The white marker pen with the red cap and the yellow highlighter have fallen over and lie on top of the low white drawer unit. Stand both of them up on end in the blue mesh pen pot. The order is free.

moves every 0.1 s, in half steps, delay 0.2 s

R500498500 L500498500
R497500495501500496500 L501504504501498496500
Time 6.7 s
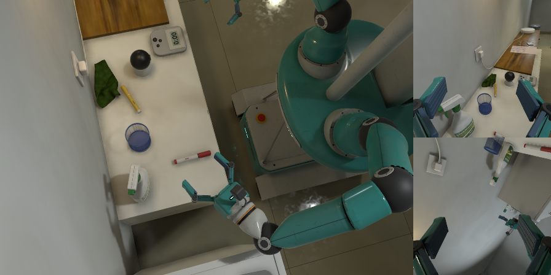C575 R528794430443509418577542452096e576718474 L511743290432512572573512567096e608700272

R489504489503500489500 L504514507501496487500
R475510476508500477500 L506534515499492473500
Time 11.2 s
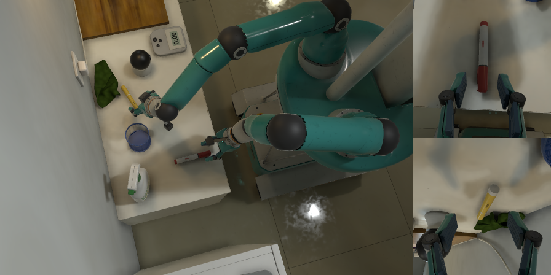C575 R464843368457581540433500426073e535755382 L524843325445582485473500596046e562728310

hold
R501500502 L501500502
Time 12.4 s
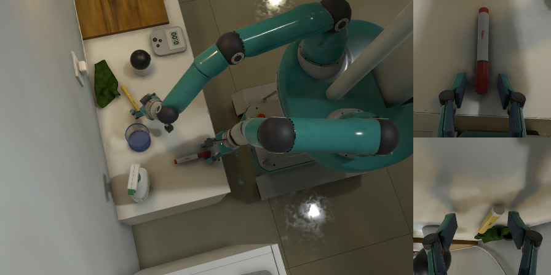C575 R464852369457581540433500426073e535762382 L524852325445582485473500596046e559736310

R500496500 L500496500
R500496500500500500460 L500496500500500500461
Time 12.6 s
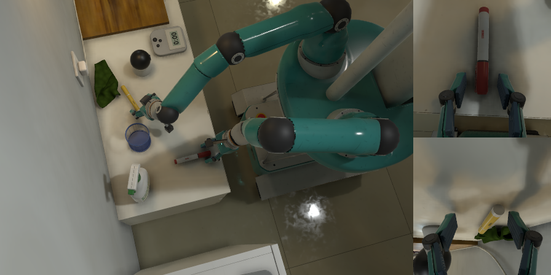C575 R464852369457581540433500426073e535762382 L524852325445582485473500596046e559736310

R501496502500500500460
R501498502500500500460
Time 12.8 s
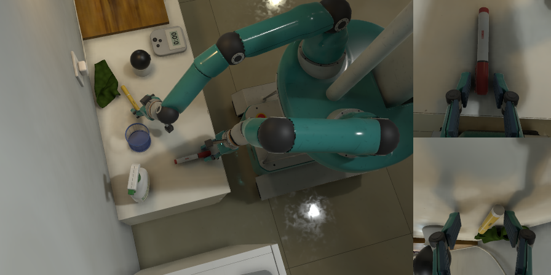C575 R464852369457581540433500426057e535762382 L524852325445582485473500596027e559736310

R500498500500500500470
hold
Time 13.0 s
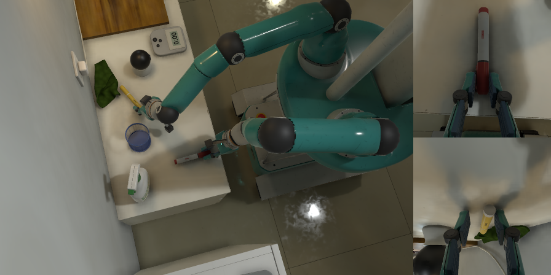C575 R464852369457581540433500426036e535762382 L524852325445582485473500596019e559736310

hold
hold
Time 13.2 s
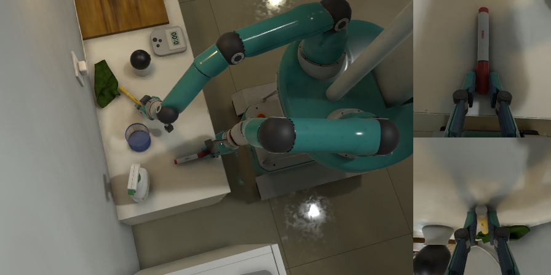C575 R464852369457581540433500426015e535762382 L524852325445582485473500596019e559736310

hold
R502492499
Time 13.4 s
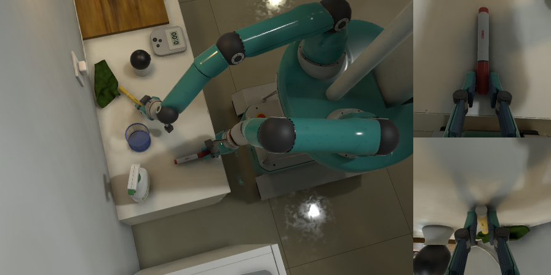C575 R464852369457581540433500426015e535762382 L524852325445582485473500596019e559736310

R502486499
R500474500502494499500
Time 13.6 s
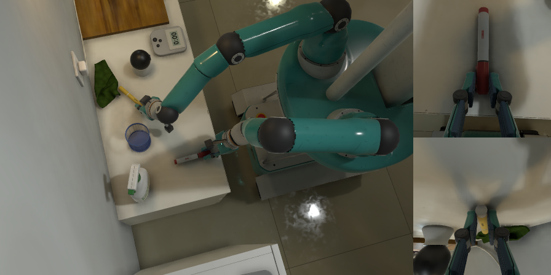C575 R464852369457581540433500426015e535762382 L524852325445582485473500596019e559736310

R500464500507486496500
R499452498514472490500
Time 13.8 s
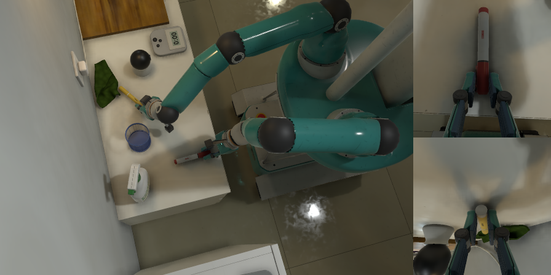C575 R464851369457581540433500426015e535761382 L524852325445582485473500596019e559736310

R499444498523460484500
R498436494531444477500
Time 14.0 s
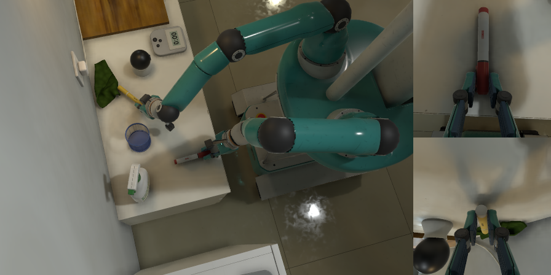C575 R464848369456581539436503423015e535758382 L524852325445582485473500596019e559736310

R500434492538430473500
R497432490544422472500
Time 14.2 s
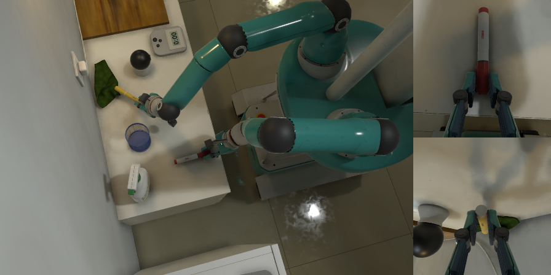C575 R464844369455580539445509417015e535753383 L524852325445582485473500596019e559736310

R496434486546418469500
R497434482550418468500
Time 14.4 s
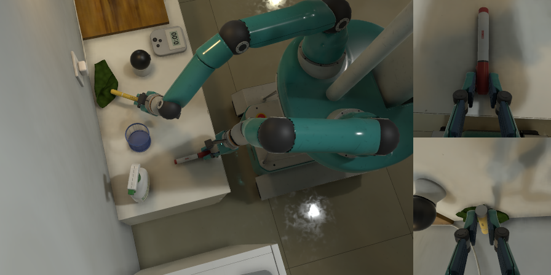C575 R464837368453580539466524409015e536747383 L524852325445582485473500596019e559736310

R497436480550418470500
R496438476552418472500
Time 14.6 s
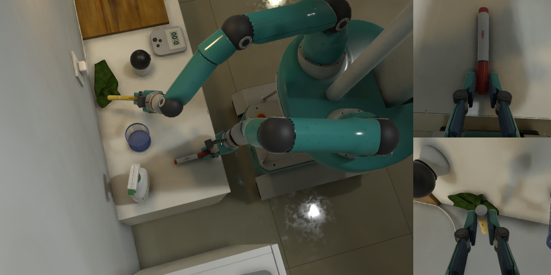C575 R463830367450578538497541409015e537742384 L524852325445582485473500596019e559736310

R497438474553418474500
R496440470555418473500
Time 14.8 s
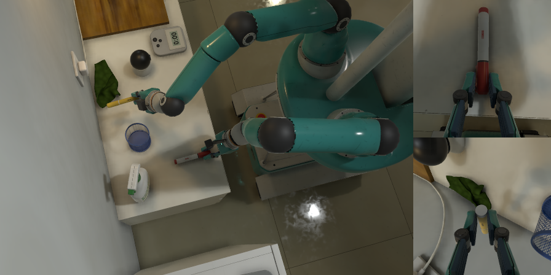C575 R463824365448577536528556422015e539738384 L524852325445582485473500596019e559736310

R495442464555420473500
R494448460555420475500
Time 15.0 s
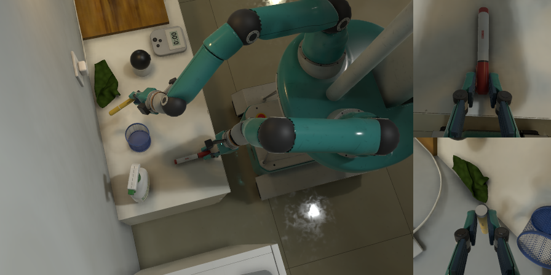C575 R463816361444576534560565453015e540734383 L524852325445582485473500596019e559736310

R492450455558420476500
R491456451558420478500
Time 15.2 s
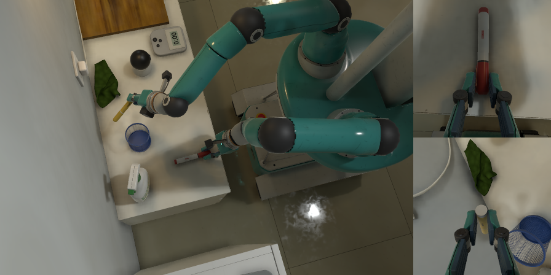C575 R462810358442575533575564487015e542732382 L524852325445582485473500596019e559736310

R492464446560422478500
R493472448561424480500
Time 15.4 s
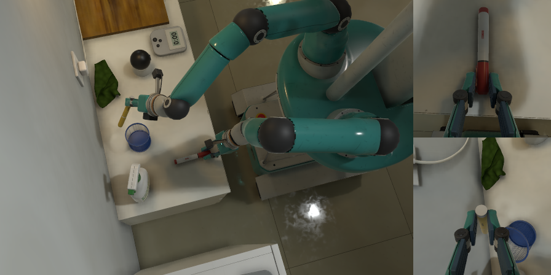C575 R461805353439573530579557523015e543730380 L524852325445582485473500596019e559736310

R493480448559426480500
R494488454554434484500
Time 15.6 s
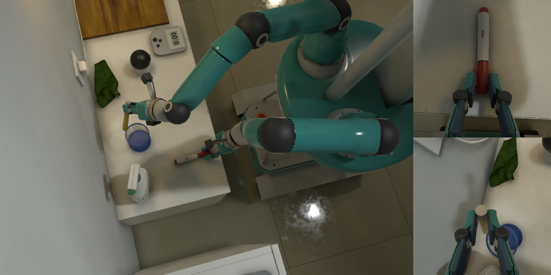C575 R460801347436572528572542556015e545731377 L524852325445582485473500596019e559736310

R494492460546444488500
R496496468537456490500
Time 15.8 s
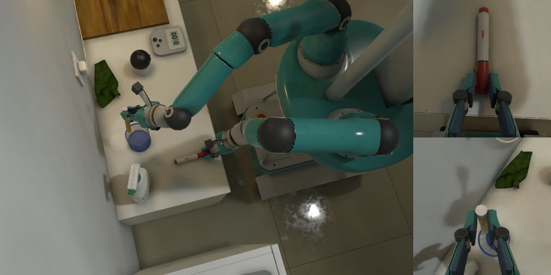C575 R459799342434571526556522580015e545733374 L524852325445582485473500596019e559736310

R496496476527466493500
R498498484517478495500
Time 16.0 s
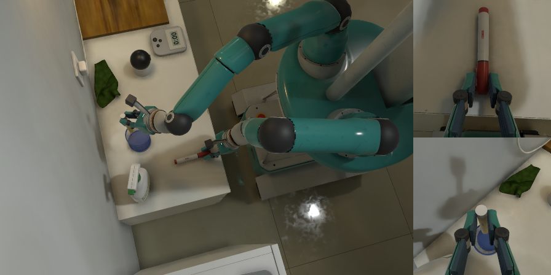C575 R459799337432569525538504592015e546735372 L524852325445582485473500596019e559736310

R499498490510488497500
hold
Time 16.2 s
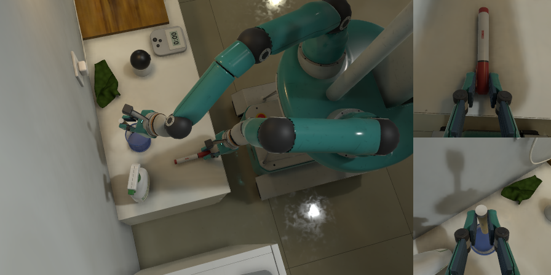C575 R458799335432569524528495596015e546737370 L524852325445582485473500596019e559736310

hold
hold
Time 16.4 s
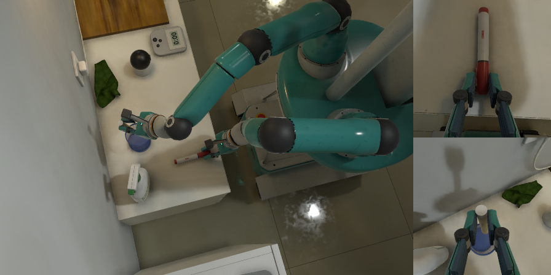C575 R458799333431569522521489597015e546737369 L524852325445582485473500596019e559736310

R502514501
R507536504
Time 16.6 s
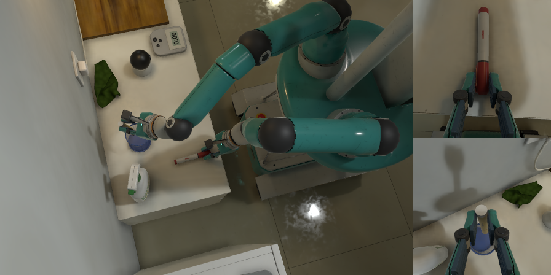C575 R458799333431569522520489597015e546738369 L524852325445582485473500596019e559736310

R510562506
R512576507
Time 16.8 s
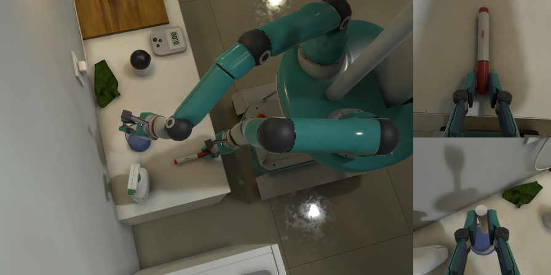C575 R458800333431569522521489597015e546738369 L524852325445582485473500596019e559736310

R514580507
R514572507
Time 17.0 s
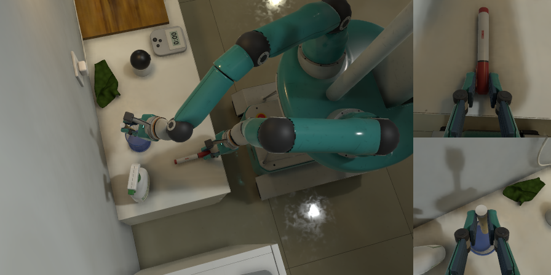C575 R459807334431569522521489597015e545740369 L524852325445582485473500596019e559736310

R512560505
R509546504
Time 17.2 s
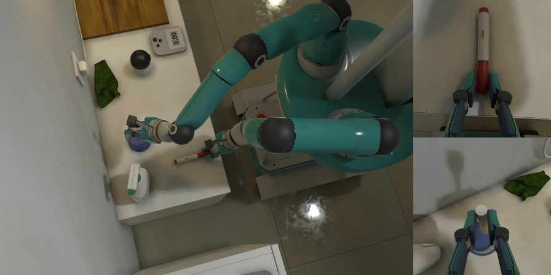C575 R460816335431569522521489597015e545744369 L524852325445582485473500596019e559736310

R505530503
R505516503500500500514
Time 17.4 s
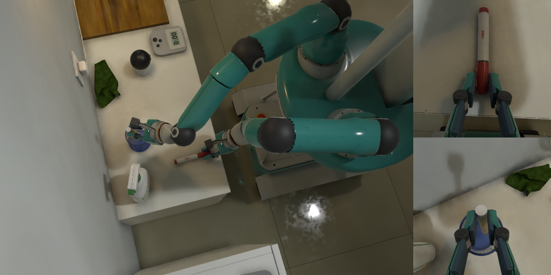C575 R461821335431569523521489597015e544747369 L524852325445582485473500596019e559736310

R502504501
hold
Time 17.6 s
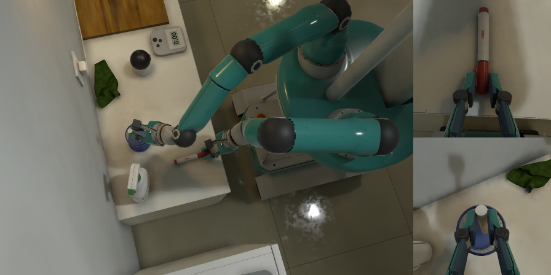C575 R462826335431569522521489597015e544749368 L524852325445582485473500596019e559736310

R500496500
hold
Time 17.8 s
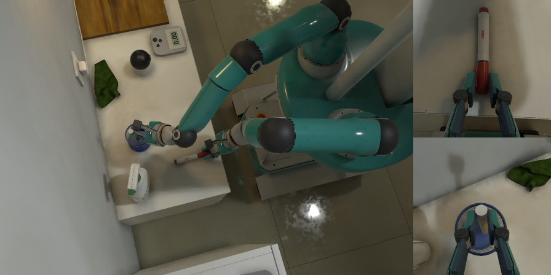C575 R462828336431569522521489597016e543750368 L524852325445582485473500596019e559736310

hold
hold
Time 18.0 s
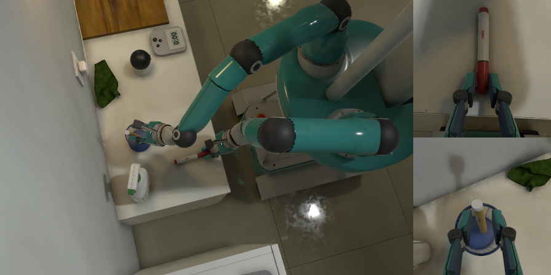C575 R462828336431569522521489597029e543750368 L524852325445582485473500596019e559736310

hold
hold
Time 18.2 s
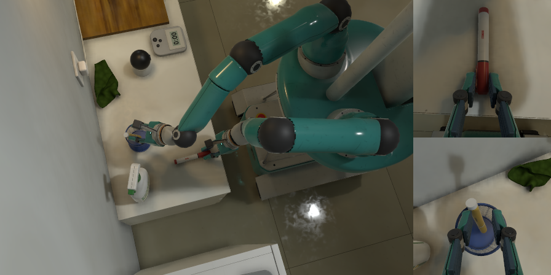C575 R462828336431569522521489597029e543750368 L524852325445582485473500596019e559736310

R504488499 L502492499
R510474499 L500484500
R516452504 L500468500496506501500
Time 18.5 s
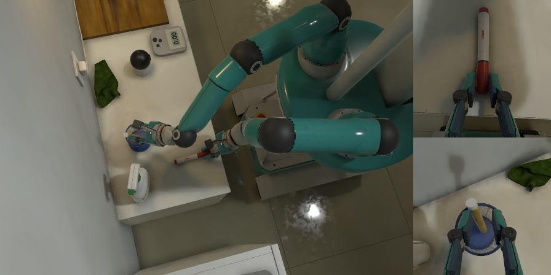C575 R462828336431569522521489597029e543750368 L524852325445582485473500596019e559736310

R519436516 L498456501491512498500
R509432549 L494440502485524498500
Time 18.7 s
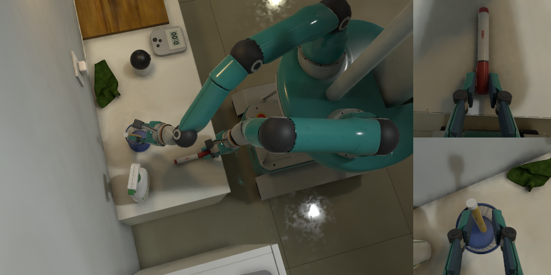C575 R463826335431569522521489597029e544747369 L524851325445582485473500596019e559735310

R498440585 L488428503476534496500
R486456611 L480422501465548495500
